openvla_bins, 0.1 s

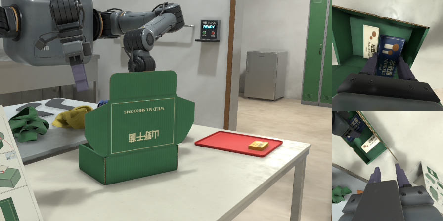R -234 -70 1191, 18 96 22, 14 19 -97, 43. L -83 63 1385, -3 98 19, 81 -9 58, 54. Base. Camera 465, 3 -98 -19

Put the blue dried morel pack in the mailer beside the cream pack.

128 128 128 128 128 128 118 127 139 130 128 128 128 140 128 128 128
